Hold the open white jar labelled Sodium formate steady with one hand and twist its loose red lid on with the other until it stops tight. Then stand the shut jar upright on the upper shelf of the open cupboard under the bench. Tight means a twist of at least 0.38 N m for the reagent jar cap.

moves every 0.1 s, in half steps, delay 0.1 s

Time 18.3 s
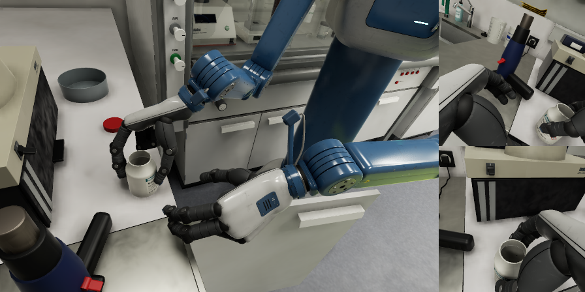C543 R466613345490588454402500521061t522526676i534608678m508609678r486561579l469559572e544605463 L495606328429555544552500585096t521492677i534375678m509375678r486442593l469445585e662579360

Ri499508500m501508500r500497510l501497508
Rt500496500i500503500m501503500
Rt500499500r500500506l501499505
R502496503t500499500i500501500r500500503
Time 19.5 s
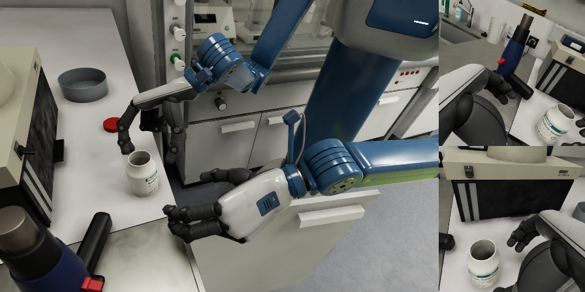C543 R467609362490589456403500523084t521514676i534619678m509619678r486558594l470555585e545607473 L495606328429555544552500585096t521492677i534375678m509375678r486442593l469445585e662579360

R445484575522514493500e449480494
R432486575527518492500e436472484
R425486576530520489500e431468478
R425486576530520489500e433464477
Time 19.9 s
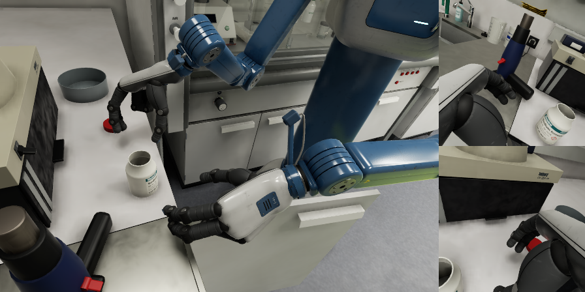C543 R456607378490595471406500533082t521515676i534618678m509618678r486557594l470555585e537604474 L495606327429555543552500585096t521492677i534375678m509375678r486442593l469445585e662579360

R423486574530518489500e433462480
R425490573527518489500e435460483
R433502567524518488500e443464487
R445516557521516491500
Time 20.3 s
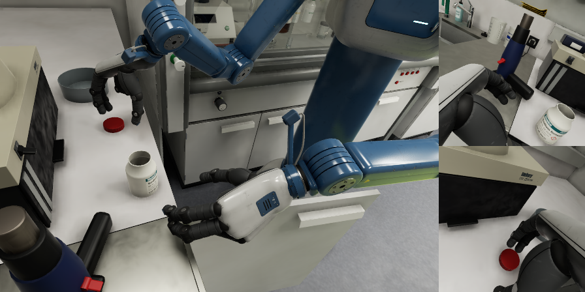C543 R440606394496599490411501545082t521515676i534618678m509618678r486557594l470555585e525598472 L495606328429555543552500585096t521492677i534375678m509375678r486442593l469445585e662579360

R463530540516510495500
R478536523510506497500
R493536511
R500526503
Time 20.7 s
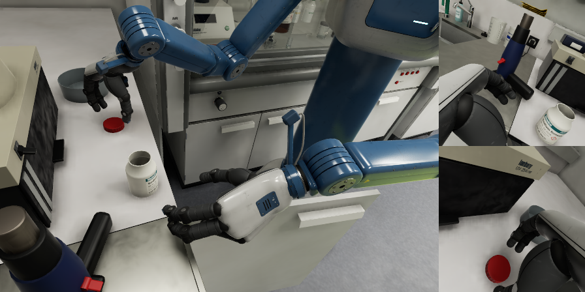C543 R433612401501600500414501551082t521515676i534618678m509618678r486557594l470555585e519594472 L495606328429555543552500585096t521492677i534375678m509375678r486442593l469445585e662579360

R504512502
R503502500
hold
hold
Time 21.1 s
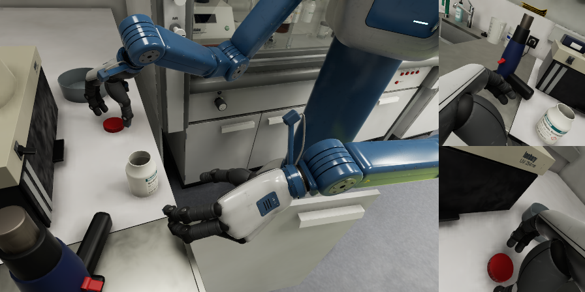C543 R433616401500600500414500551082t521515676i534618678m509618678r486557594l470555585e521595472 L495606328429555543552500585096t521492677i534375678m509375678r486442593l469445585e662579360

Rt500501500i500498500m500498500
R502500499t500504500r500501499
R502504496t500501500m500499500r500501500
R502506496
R502506496
R502506496
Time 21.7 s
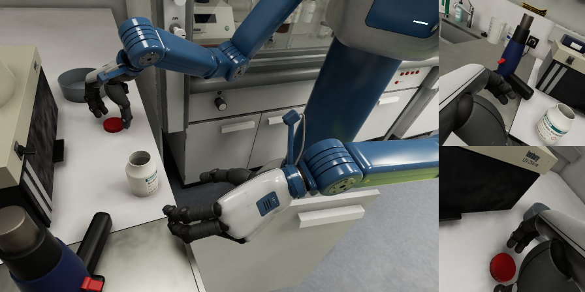C543 R432617401500600500414500551078t521517676i534616678m509617678r486557594l470555585e521595472 L495606328429555543552500585096t521492677i534375678m509375678r486442593l469445585e662579360

R502506496t500501500i500499500m500499500
R502506499
R503506500
R504506502
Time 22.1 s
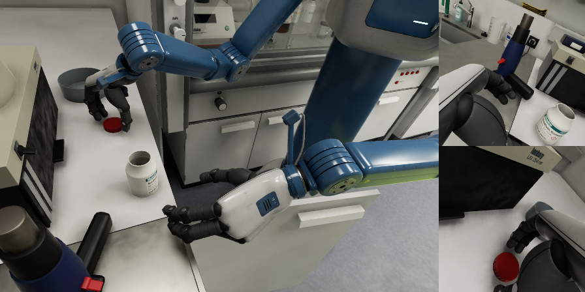C543 R432619400500600500414500551078t521517676i534616678m509616678r486558594l470555585e521595471 L495606328429555543552500585096t521492677i534375678m509375678r486442593l469445585e662579360

R504506502
R501506502
R501506502
R503506500
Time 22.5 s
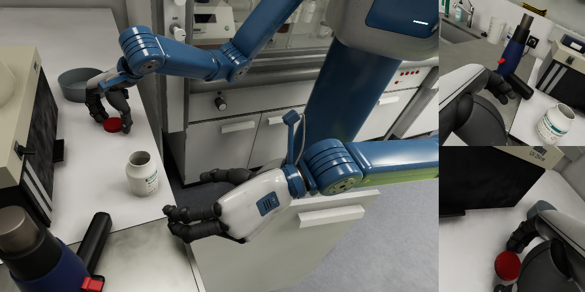C543 R432621400500600500414500551077t521518676i534616678m509616678r486558594l470555585e522596471 L495606328429555544552500585096t521492677i534375678m509375678r486442593l469445585e662579360

R504506502
R504496502
hold
hold
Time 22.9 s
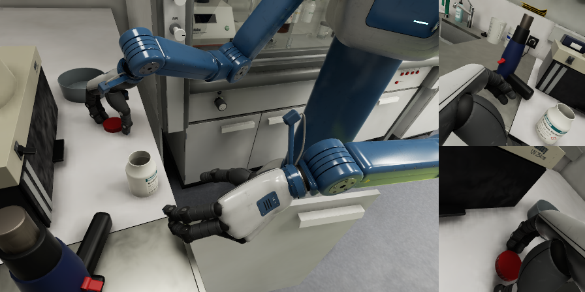C543 R432621400500600500414500551077t522518676i534615678m509616678r486558594l470555585e522596471 L495606328429555543552500585096t521492677i534375678m509375678r486442593l469445585e662579360

hold
hold
hold
Rt500502500i500498500m500498500 L501498504t500499500i500502500m500502500
Rt500505500i500494500m500495500 L497498505t500498500
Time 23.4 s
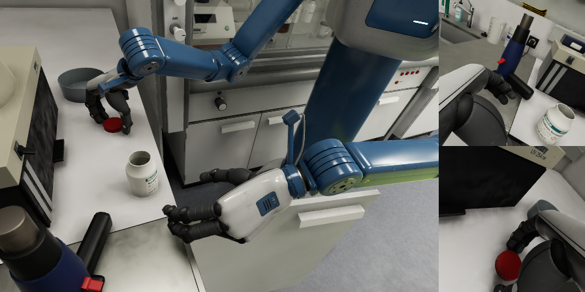C543 R432621400500600500414500551077t522518676i534615678m509616678r486558594l470555585e522596471 L495606328429555544552500585096t521492677i534375678m509375678r486442593l469445585e662579360

Rt500509500i500491500m500492500 L490500510t500488500i500506500m500506499r499500497l501500497
Rt500510500i500490500m500490500 L484500515t500499500i500502500m500502500r499500500l501500500
Rt500510500i500490500m500489500 L475504523t500501500e470484501
Rt500509500i500495500m500495500 L466508525t500502500i500501500m500501501r500500502e464474493
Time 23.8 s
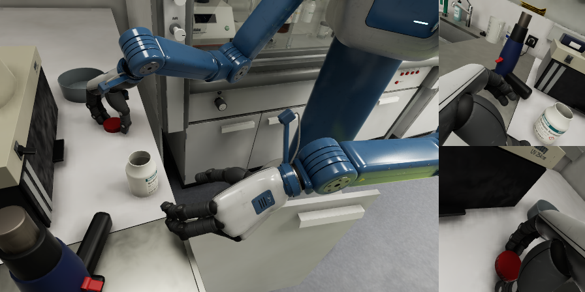C543 R432621400500600500414500551060t522526676i534606678m509608678r486558594l470555585e522596471 L492607329429555544553500585084t521485677i534380678m509379677r486443592l470445583e660579361

Rt500497500i500495500m500501500 L460510527i500501500e458470493
Rt500512498i499494499m500494498r500500498l500501498 L455512531e452468498
Rt502527494i498487497m499486496r500500496l500500496 L454514532e449462497
Rt503540488i498483495m499481494r500500496l501500496 L454512532e446458497
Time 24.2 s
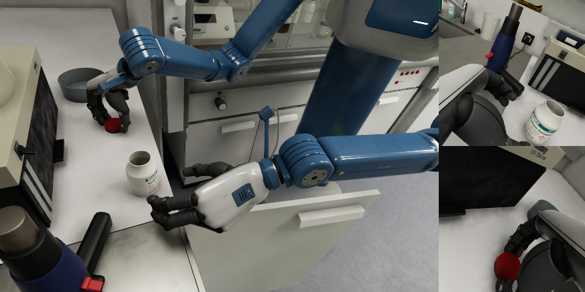C543 R432621400500600500414500551053t521528677i534601678m509604678r486558593l470555584e522596471 L484609335429555544553500585086t521488677i534380678m509380678r486443594l470445585e653574360

R504494502t504538489r499500496l501501496 L457512532e444460501
R503488500t504539489i498481496m500480494r499500496l501501496 L457512532i500501500m500501500e441464509
R503476500t503538489m500479494r500500496 L458512528t500499500e442464513
R504464499500498500500r500501496l500501497 L463510527t500491500i500505500m500505499r500500498l500500498e443466515
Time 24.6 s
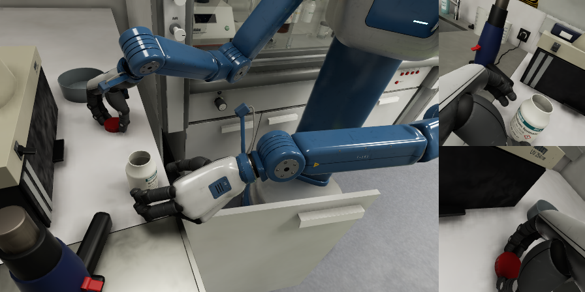C543 R432621400500600500414500551049t522531676i534600677m508603677r486557588l470556579e522596471 L475612340429555544553500585086t521488677i534380678m509380678r486443594l470445585e643567360

R506454495500492500500t503537489i497482495m499480494r500501496l500501497 L472506520t500499500i500503500m500503500r500501500l500500499e453470515
R511450488500486500500t503535490i497484495m499482494r500501496l500501497 L483504517t500497500i500505500m500505500r500500501l500500501e462476513
R517454479500478500500t502532491i497485496m500483495r500501496l500501497 L490500510t500496499i500507500m500507500l500500501e471480508
R522462473500470500500t502531492m500484495 L497498505t500492500i500510500m500510500e478482505
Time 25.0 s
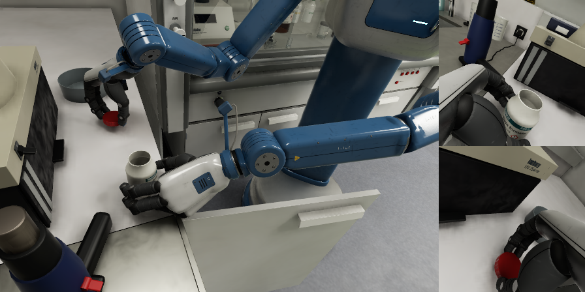C543 R433613398500600500412500547049t522531676i534599678m508602678r486558583l470558575e520594471 L467615345429555544553500585078t521484677i534384678m509385678r486443593l470445584e635562362

R523472468500464500500t502532492m500483495r499502498l500501499 L501498504t500490500i500510500m500511500
R524476466500460500500t503533491l500501499 Lt500489500i500506500m500505500l501500500
R525476464497460500500r499502499 Lt500499500i500501500
R525476464497462500500 Lt501484497i499508498m500508497r500500497l501500498
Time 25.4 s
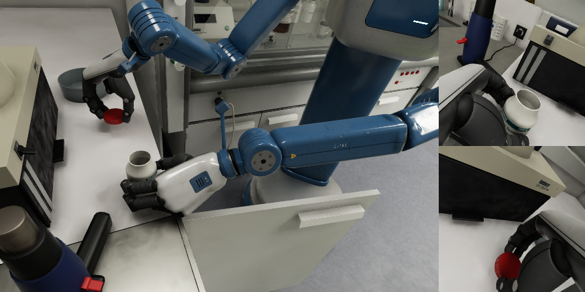C543 R437607392500600501403499524049t522530676i534599678m508602678r486560580l469559572e518593474 L466616345429555543552500585060t522476677i534394678m509395678r486443594l469445585e634561362

R525476464497460500500 Lt502470493i498516497m500515495r500500496l501500496
R525478464499460498500t502534490i498484496m500482494 Lt503461490i498520496m500519494r500500496
R527476466499460498500 Lr500500496l501499496
R525476464497460500500e482488509 Lt503460490i498521496m499521494r500500496l501499496
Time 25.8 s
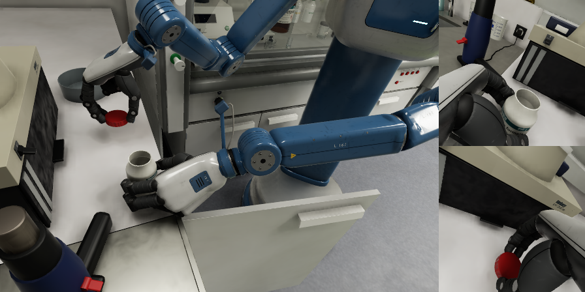C543 R442603384500600501400500496049t522530676i534600678m508602678r485561579l469559572e516592476 L466616345429556543552500585057t522474676i534395678m509396677r486443590l470445581e634561362

R525476464497462500500 Lr500499496
R525476464497462500500t502535490i498483496 Lr500499496l500499497
R525476464497460500500 Lt503460489m500520494r500499496l500499497
R525476464497460500500
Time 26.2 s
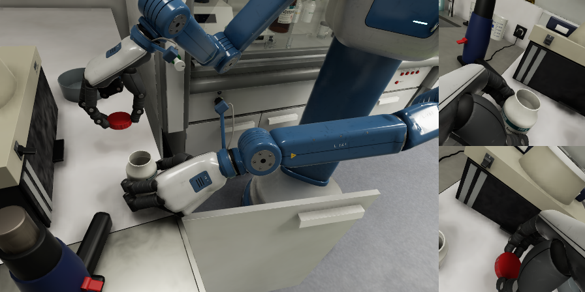C543 R447598376500600501405500469049t522531676i534599678m509602678r485561579l469559572e512590478 L466616345429556543552500585057t522474677i534396678m508396677r486442585l470443577e634561362

R525476464497460500500 Lr499499496l500499497
R525476464497462500500
R525476464499462498500
R527476463499460498500 Lr500498499l500499499
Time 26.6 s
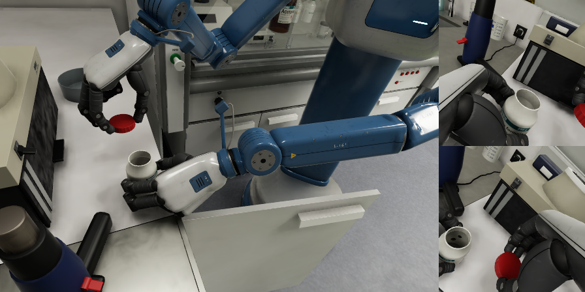C543 R451594369499600501418500443049t521531676i534599678m509603678r485561579l469559572e509587478 L466616345429556543552500585057t522474677i534396678m509396678r486442581l469442573e634561362

R525476464497460500500t502534491i498484496
R527476463496460498500
R527478463498462497500 Lr499498499
R529480459499462498500
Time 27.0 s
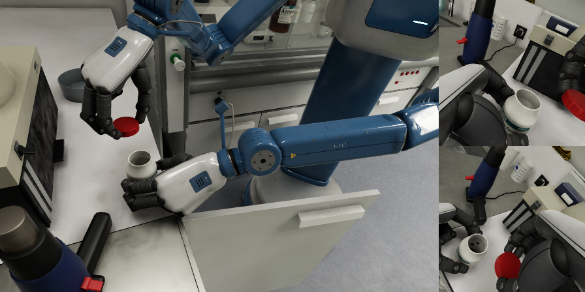C543 R456590361499600501437500422049t521531676i534599678m509603678r485561579l469559572e505583476 L466616345429556543552500585057t522474676i534396678m509396678r486440580l469441572e634561362

R529482456497460500500
R529486456497460500500
R527486460496466498500
R525488467498472497500
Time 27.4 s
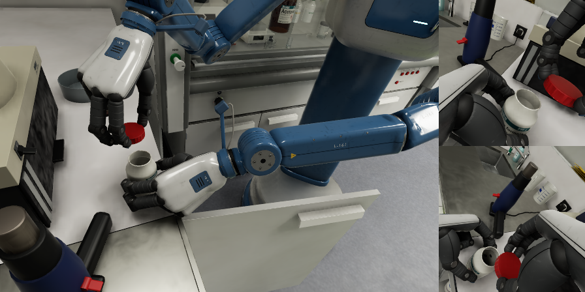C543 R462587352499600501461501408049t521531676i534599678m509603678r485561579l469559572e501579471 L466616345429556543552500585057t522474676i534396678m509396678r485439579l469441572e634561362

R520490477499480498500
R513492484497486500500
hold
hold
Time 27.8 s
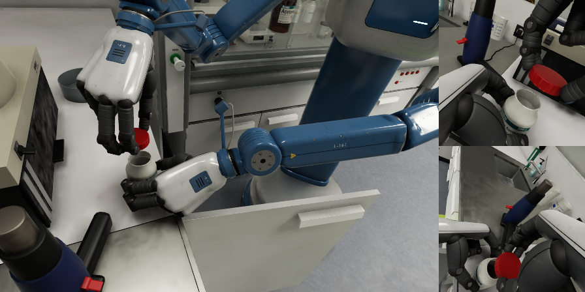C543 R465586347499600501476501403049t521531676i534599678m509603678r485561579l469559572e500577467 L466616345429556543552500585057t522474676i534396678m509396678r485439579l469441572e634561362

hold
hold
hold
L505496506
hold
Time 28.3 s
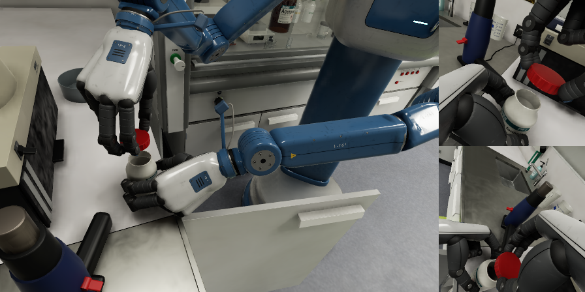C543 R465586346500600500477500403049t521531676i534599678m509603678r485561579l469559572e500577468 L466616345429556543552500585057t522474676i534396678m509396678r485439579l469441572e634561362

hold
hold
R504504499
R509516498
R512528498
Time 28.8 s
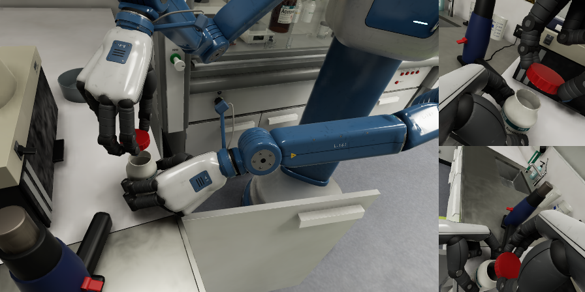C543 R465586346500600500477500403049t521531676i534599678m509603678r485561579l469559572e500577468 L466616346429556543552500585057t522474676i534396678m509396678r485439579l469441572e634561362

R510532500
R507526499
R506518501
R504512502
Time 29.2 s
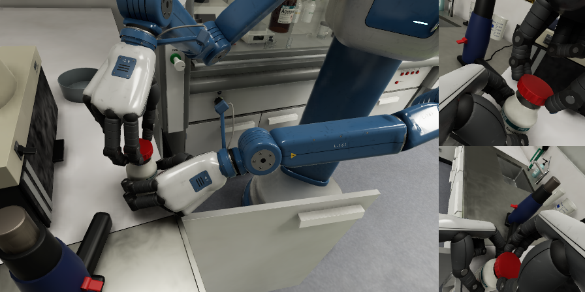C543 R467593346500600500477500403049t521531676i534599678m509603678r485561579l469559572e502580469 L466616346429556543552500585057t522474676i534396678m509396678r485439579l469441572e634561362

R504508502
R503504500t503533491i497484496
R503502500
R503502500
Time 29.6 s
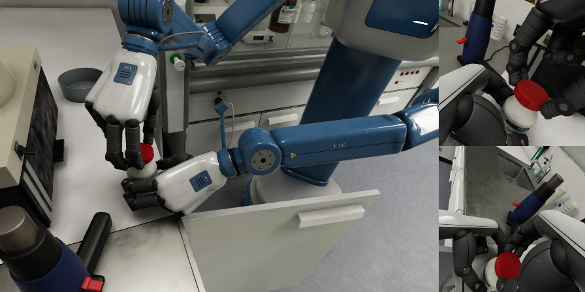C543 R467595346500600500477500403049t522530676i534599678m509602678r485561579l469559572e503581470 L466616346429556543552500585057t522474676i534396678m509396678r485439579l469441572e634561362

R504502502
R502502503t503535491
R502502503
R503502500
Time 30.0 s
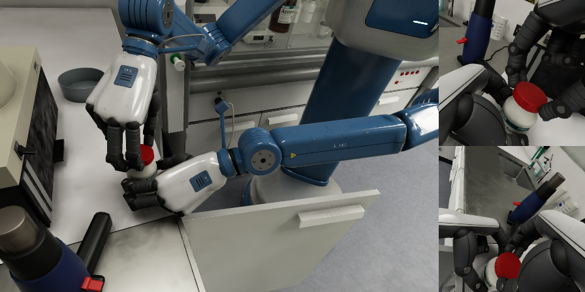C543 R467596346500600500477500403049t522530676i534600678m509602678r485561579l469559572e503581470 L466616346429556543552500585057t522474676i534396678m509396678r485439579l469441572e634561363

R503504500
R503504500
R504502502
R504502502
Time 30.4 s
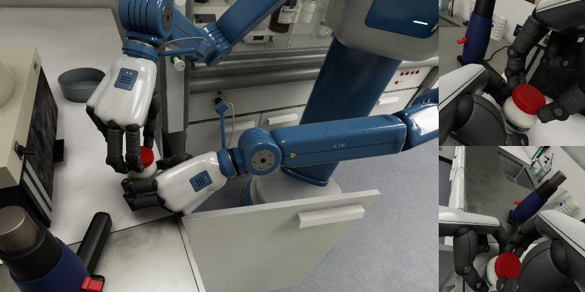C543 R467598346500600500477500403049t522530676i534599678m509602678r485561579l469559572e503581470 L466616346429556543552500585057t522474676i534396678m509396678r485439579l469441572e634561363

R504502502
R503502500
hold
hold
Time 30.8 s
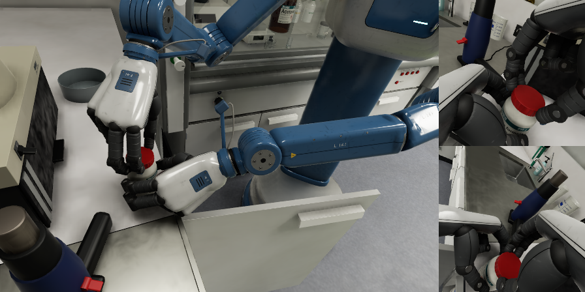C543 R467598346500600500477500403049t522530676i534599678m509602678r485561579l469559572e504582470 L466616346429556543552500585057t522474676i534396678m509396678r485439579l469441572e634561363

R502500503500538500500
R502500503500576500500
R506500501500600500500
R506500501501608502500
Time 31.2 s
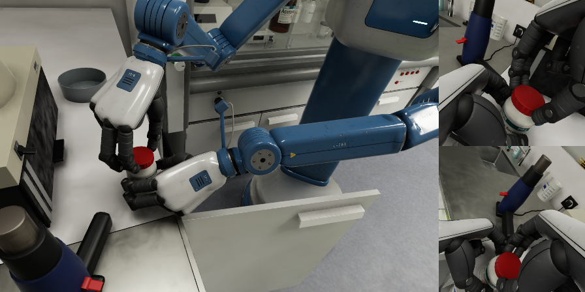C543 R467598346501600500446500416049t522531676i534600678m509602678r485561579l469559572e507585469 L466616346429556543552500585057t521474676i534396678m509396678r485439579l469441572e634561362

R506500501501612502500
R506500501502612503500 Lt505460489
R506500501504612502500
R506500501506612501500t502534491
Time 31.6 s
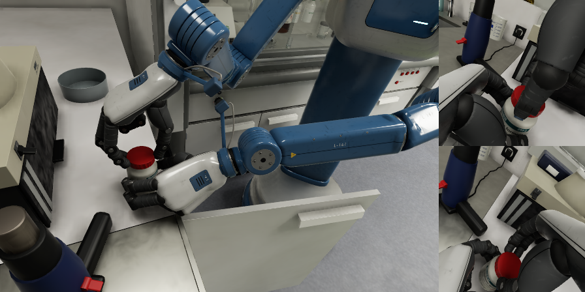C543 R467599346501600497402500479049t522531676i534600678m509602678r485561579l469559572e521591452 L466615346429556543552501585057t521475676i534397678m509396678r485439579l469441572e634561363

R507498499506582501500
R508498501507538502500
hold
L502498506
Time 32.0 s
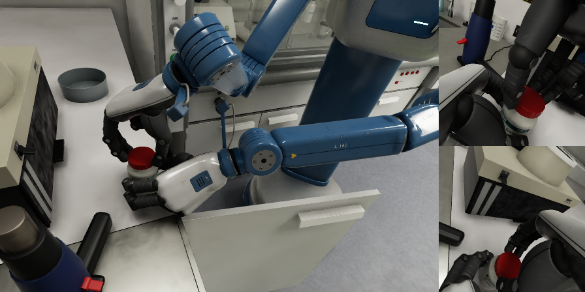C543 R467599345500600499403500526049t522531676i534600678m509602678r485561579l469559572e529588435 L466615346429555543552501585057t521475676i534398678m509397678r485439579l469441572e634562363

R502496503500500500500
hold
L504498505
R504496502
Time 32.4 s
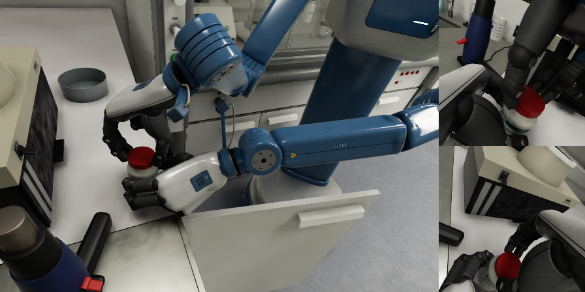C543 R467599345499600499403500525049t522531676i534600678m509602678r485561579l469559572e529588434 L466615346429555543552501585057t521475676i534398678m509397678r485439579l469441572e634562363

hold
Lt506458489i497519495m499518494
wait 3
Rt501521496i499490498m500489497
Rt500504500i500498500m500498500r501500500l499500500
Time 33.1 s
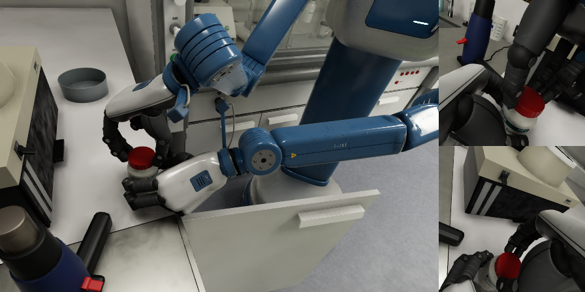C543 R467599345499600499403500525050t522530677i534600678m509603678r485561579l469559572e529588434 L466615346429556543552501585057t521475676i534397678m509397677r485439579l469441572e634562363

Rt500499500i500501500m500501500
hold
Ri499500500
Rt500499500i499500500m500500499r499500500l501500500
Rt500497500i499502500m500502500
Rm500502500
R502498503500486500500t500497499i500503499m500503500
R502500503502450499500t500495500i500507499m500505500r500500504l500500504
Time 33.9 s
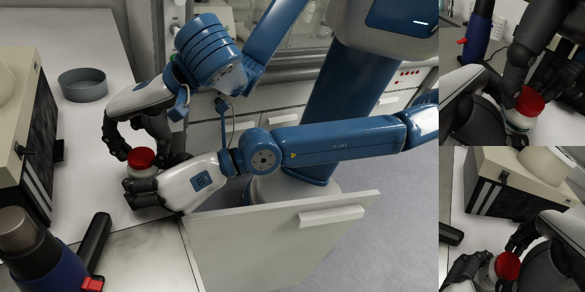C543 R467598345500600499403500525057t522527677i534604678m509606678r486561579l468559572e529588434 L466616346429556543552501585057t522475676i534397678m508397677r485439579l469441572e634562363

R502500503502418499500t499495500i500510499m500506500r500498505l502497507
R501498504500404500500i500506500m500503500r500497510l502497509e451510598 L504496505
R501496504497402500500i500501501l501499505
R502494503497402500500r500500505l500500504
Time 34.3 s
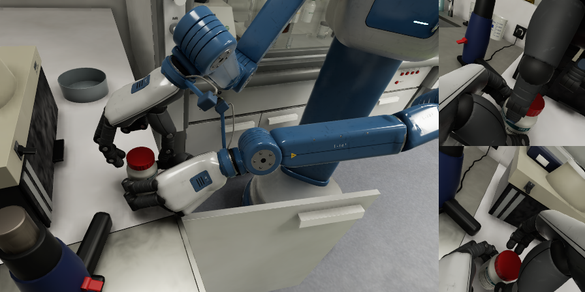C543 R467599346500600502403501477071t521521676i534613677m509612678r486558586l469556579e522590448 L466616346429556543552501585057t523475676i534397678m508397677r485439579l469441572e634561363

R504494502496402498500t500504500i500498500m500497500r500500505l501499504
R503494500495402497500t500508500i500495500m500494500
R500494503493418498500t500511500i500492500m500491500
R500492503493454498500t500510500i500490500m500490500
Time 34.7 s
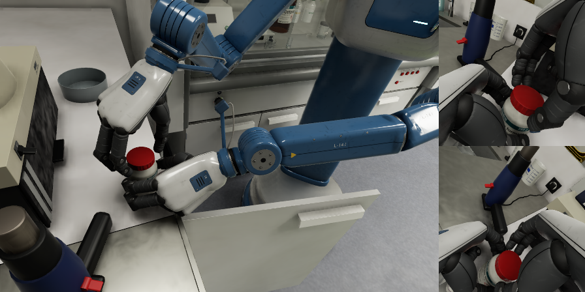C543 R467599346499600503440502420064t521524677i534611678m509609678r486557594l470556585e511587465 L466616346429556543552500585057t523475676i534397678m508397677r485439579l469441572e634561363

Rt500503500i500495500m500495500 L505496503
R504496502496498498500t500497500i500495500m500501500 Lt502459489m500518495
Rt500510498i499495499m500494498r500500498l500500499
Rt501526494i499489498m500487496r500500496l501500496
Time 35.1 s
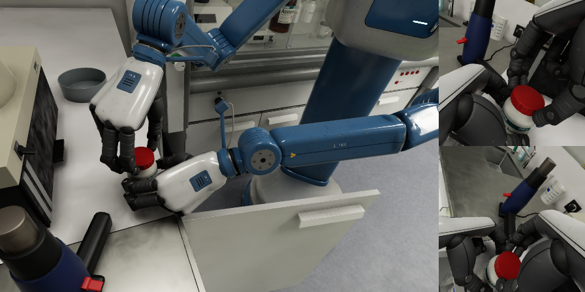C543 R467599346500600500458500409053t522529677i534603678m509604679r486557594l470555585e507585469 L466616346429556543552500585057t523475676i534397678m508397677r485439579l469441572e634561363

R501496502500514500500t503540489i498483496m500480494r500500496
R503496500500550500500t503539489i498482496r500500496l501501496
R503496500500582500500t503539488i498480495m499479493r500500496l501501496
R506496498500598500500r500500496
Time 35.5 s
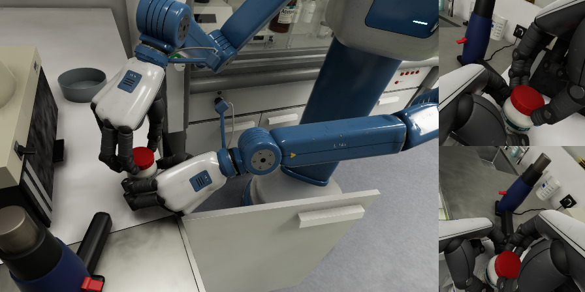C543 R467599346500600500446500416049t522532676i534601678m509603678r486557590l470556581e510586467 L466616346429556543552500585057t523475676i534397678m509397678r485439579l469441572e634561363

R505496496501600502500i497481495r500501496l500501497
R503496498504598502500t503537489r500501496l500501497
R502496499504598502500t503536490i497482496m500480494r500501496l500501497
R502496499506598501500t503535490i498483496m500481494r500501496l500501497e540478386
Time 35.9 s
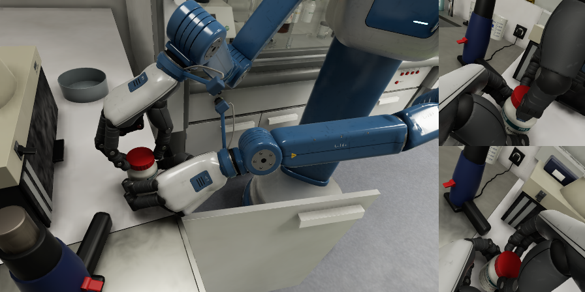C543 R467599345501600498405500470049t521532676i534601678m508603678r486558584l470557576e522591452 L466616346429556543552500585057t522475676i534397678m509397678r485439579l469441572e634561362

R504496499506584501500t503534491m500482495l500501497
R504494499506548501500t503532491i498485496m500483495r499502498l500501498
R504494499504516502500t503531492i498485497l500501499 L504496505
Rm500484495r499502499
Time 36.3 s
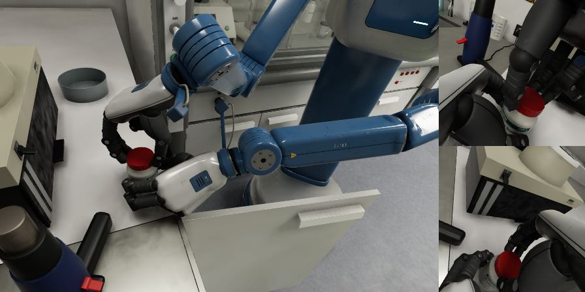C543 R466599345500600499403501525049t521532677i534601678m509603678r486559580l469559573e529589435 L466616345429556543552500585057t522475676i534397678m509397678r485439579l469441572e634561362

Rt503530492
Ri498486497
Rt503525494i498488497m499486496
Rt501511498i499495499m500494499
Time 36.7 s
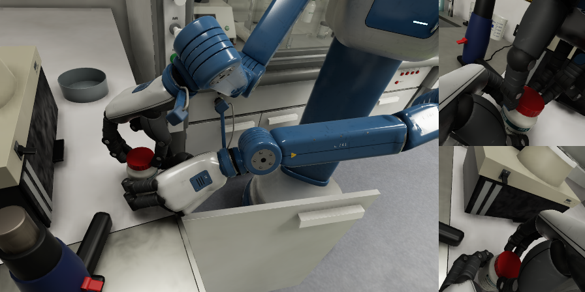C543 R466599345499600500403499526049t521531676i534601678m509603678r485561580l469559572e529588434 L466615346429556543552500585057t522475676i534397678m509397678r485439579l469441572e634561362

R504496502t500499500i500501500m501500500
Rm500501500 Lt502459490
Ri500501500m500501500
Rt500500499
